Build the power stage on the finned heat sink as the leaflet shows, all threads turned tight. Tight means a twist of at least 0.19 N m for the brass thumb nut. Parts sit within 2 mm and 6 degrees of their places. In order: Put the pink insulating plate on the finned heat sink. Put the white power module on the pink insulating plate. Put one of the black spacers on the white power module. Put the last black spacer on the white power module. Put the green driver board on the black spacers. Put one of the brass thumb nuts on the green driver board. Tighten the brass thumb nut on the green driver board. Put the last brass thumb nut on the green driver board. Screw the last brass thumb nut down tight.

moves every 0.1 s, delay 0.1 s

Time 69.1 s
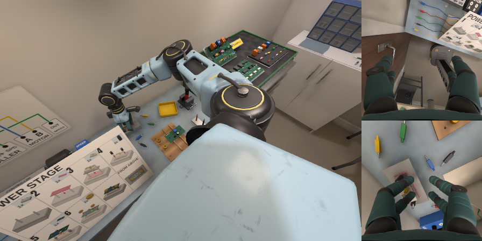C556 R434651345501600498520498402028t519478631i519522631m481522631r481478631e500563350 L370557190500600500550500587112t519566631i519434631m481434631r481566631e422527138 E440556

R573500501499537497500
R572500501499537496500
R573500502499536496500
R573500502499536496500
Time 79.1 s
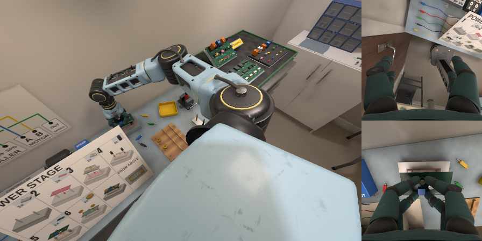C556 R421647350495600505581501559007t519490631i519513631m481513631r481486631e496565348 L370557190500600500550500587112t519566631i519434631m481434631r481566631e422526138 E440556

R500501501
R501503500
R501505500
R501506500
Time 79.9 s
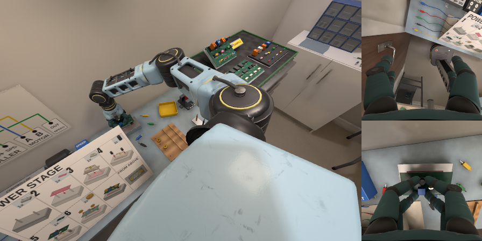C556 R420650350495600505581501559007t519490631i519513631m481513631r481486631e494567346 L370557190500600500550500587112t519566631i519434631m481434631r481566631e422526138 E440556

hold
hold
R501500500
hold
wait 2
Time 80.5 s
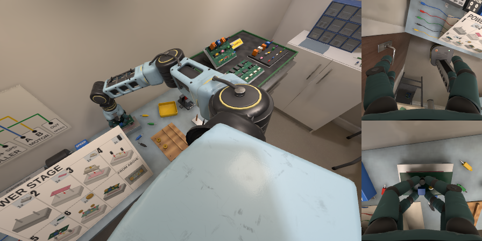C556 R420650350495600505581501559007t519490631i519513631m481513631r481486631e494567346 L370557190500600500550500587112t519566631i519434631m481434631r481566631e422527138 E440556

R501501500
R502503500
R502504499
R502504499t500507497i500488495m500487495r500513495
R501503500t500502499i500496499m500496499r500505499
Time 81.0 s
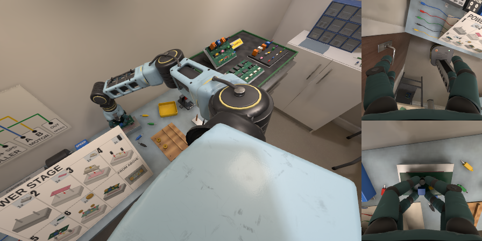C556 R420651350495600505581501559007t519490631i519513631m481513631r481486631e494568346 L370557190500600500550500587112t519566631i519434631m481434631r481566631e422527138 E440556

Rt500499500i500501500m500501500r500499500
R501500500t500497500i500503500m500503500r500497500
Rt500495500i500505500m500505500r500495500
Rt500490500i500509500m500508499r500492499
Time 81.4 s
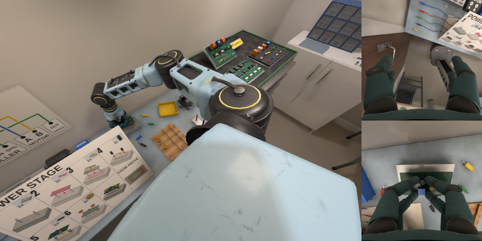C556 R420652350495600505581501559010t519488631i519514631m481515631r481484632e494568346 L370557190500600500550500587112t519566631i519434631m481434631r481566631e422527138 E440556

Rt500492500i500510500r500495499
Ri500510500
Ri500508500m500501500
hold
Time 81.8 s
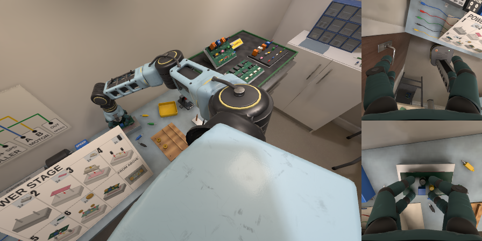C556 R420652350495600505581501559027t519479631i519522631m481522631r481478631e494568346 L370557190500600500550500587112t519566631i519434631m481434631r481566631e422527138 E440556

hold
R503491500500499500500t500496500i500506500m500503500r500496500
R507483500500496500500
R518482499500488499500i500500501
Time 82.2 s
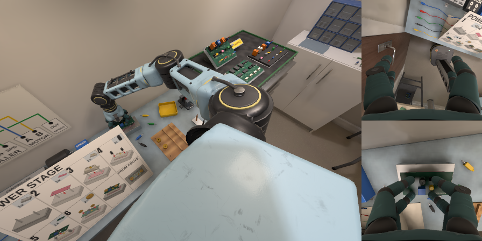C556 R420652350495600505581501559033t519478631i519527631m481522631r481478631e494568346 L370557190500600500550500587112t519566631i519434631m481434631r481566631e422526138 E440556

R531488498500479498500i500496500e526488514
R546494497501470498500e537488517
R556498496500462497500i500496500e546487517
R562499492500457497500
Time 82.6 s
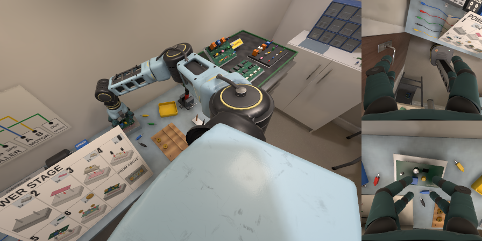C556 R428647350496600505568499573036t519475631i519527631m481525631r481475631e502564350 L370557190500600500550500587112t519566631i519434631m481434631r481566631e422527138 E440556

R563500489500455497500
R562500485500454497500
R562500481499454496500
R560501477499454496500
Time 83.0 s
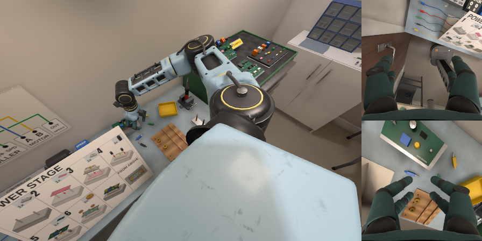C556 R447647347496600504527497596034t519475631i519525631m481525631r481475631e518561355 L370557190500600500550500587112t519566631i519434631m481434631r481566631e421527138 E440556

R559504474499454497500
R557510470499454497500
R555516467499455497500
R551521467498458497500
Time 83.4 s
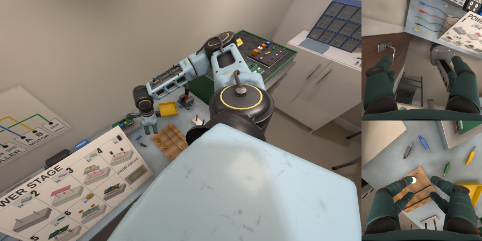C556 R465648339498600502476497597034t519475631i519525631m481525631r481475631e533559355 L370557190500600500550500587112t519566631i519434631m481434631r481566631e421527138 E440556

R543524470498464498500
R531525478498473499500
R520524486499483499500e498503500
R511519493
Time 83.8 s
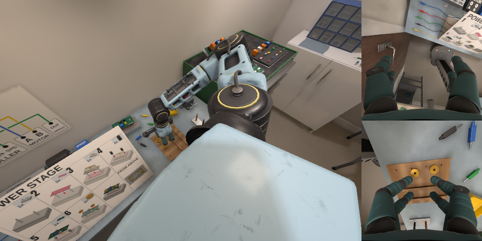C556 R479656330499600500438499579034t519475631i519525631m481525631r481475631e540560353 L370557190500600500550500587112t519566631i519434631m481434631r481566631e421526138 E440556

R505512497
hold
hold
R501501499
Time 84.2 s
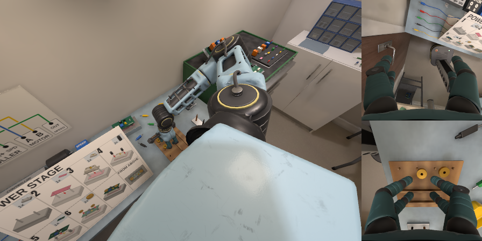C556 R482661328500600500433500574034t519475631i519525631m481525631r481475631e539561353 L370558190500600500550500587112t519566631i519434631m481434631r481566631e421527138 E440556

hold
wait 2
R500502500
R500506500
R501512500
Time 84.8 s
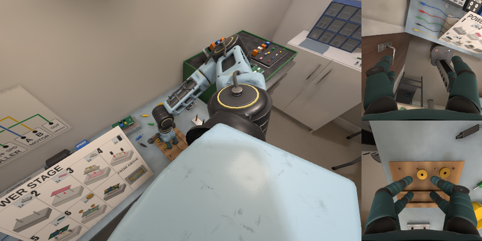C556 R482662328500600500433500574034t519475631i519525631m481525631r481475631e538562354 L370558190500600500550500587112t519566631i519434631m481434631r481566631e421527138 E440556

R501517500
R501517500
R501515500
R501511500
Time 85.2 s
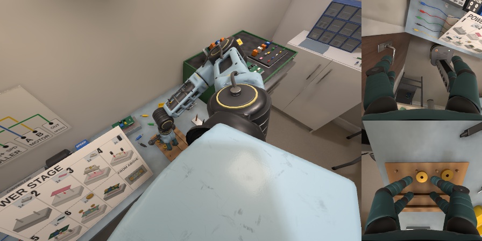C556 R482666328500600500433500574034t519475631i519525631m481525631r481475631e536563354 L370557190500600500550500587112t519566631i519434631m481434631r481566631e421527138 E440556

R501508499
hold
hold
hold
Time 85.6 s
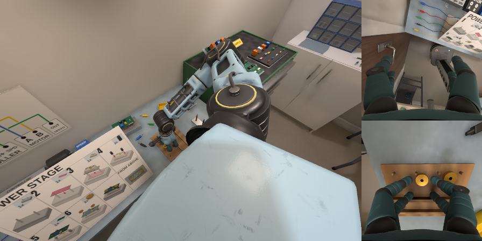C556 R482669328500600500433500574034t519475631i519525631m481525631r481475631e535565354 L370557190500600500550500587112t519566631i519434631m481434631r481566631e421527138 E440556

Rt500505500i500494500m500495500r500505500
Rt500502500i500498500m500499500r500501500
Rt500504499i500493498m500493499r500507499
Rt500508497i500487496m500487496r500513496
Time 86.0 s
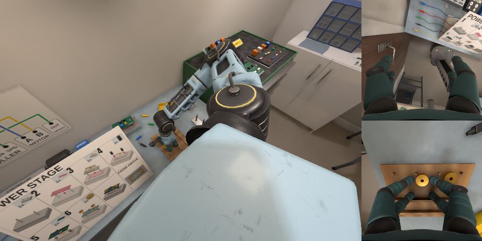C556 R482669328500600500433500574028t519478631i519522631m481523631r481477631e534565354 L370557190500600500550500587112t519566631i519434631m481434631r481566631e421527138 E440556

Rt500511497i500484495m500483495r500517495
Ri500486496
Rt500509498i500487496m500491497r500509497
Rt500509498i500486496r500505499
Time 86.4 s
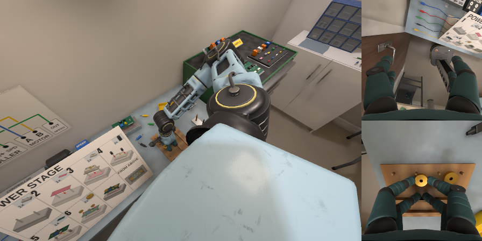C556 R482670328500600500433500574019t519482630i519517630m481507626r481492626e534565354 L370557190500600500550500587112t519566631i519434631m481434631r481566631e421527138 E440556

Rt500510497i500485495m500497499
Rm500497499
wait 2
R501497500
R500493500
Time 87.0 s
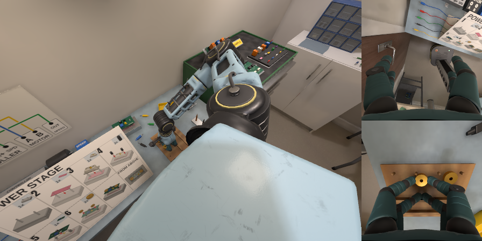C556 R482669328500600500433500574018t519482630i519517630m481506626r481493627e534565354 L370557190500600500550500587112t519566631i519434631m481434631r481566631e421527138 E440556

R499484501500498500500
R496475503500496500500
R487468508500491500500
R477464515500484500500
